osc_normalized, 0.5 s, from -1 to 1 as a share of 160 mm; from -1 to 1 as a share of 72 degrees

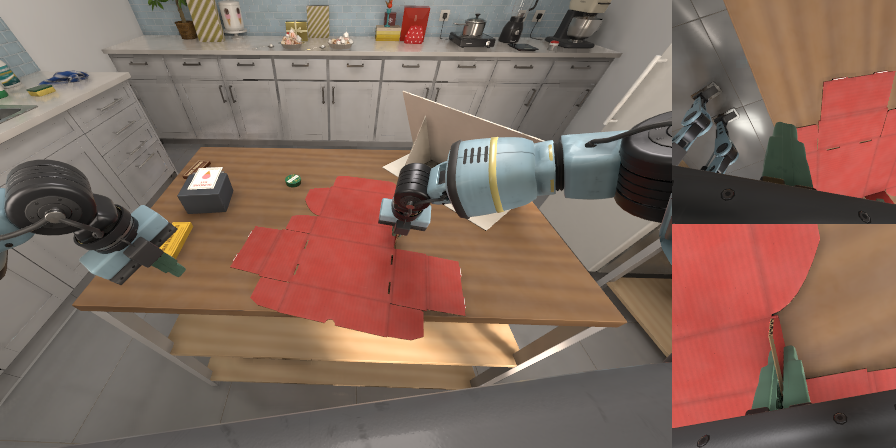R 574 -225 40, 29 -10 -95, -34 -94 -1, 2. L 442 259 142, 14 -19 -97, 77 -60 23, 0. Base. Head -7 46. Camera 148 -9 534, 69 -8 -72, -11 -99 0

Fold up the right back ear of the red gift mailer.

[0.297, 0.007, 0.003, 0.000, -0.001, 0.230, 1.00, 0.000, 0.000, 0.000, 0.000, 0.000, 0.000, 1.00, 0.000, 0.000, 0.000, 0.000, 0.000]
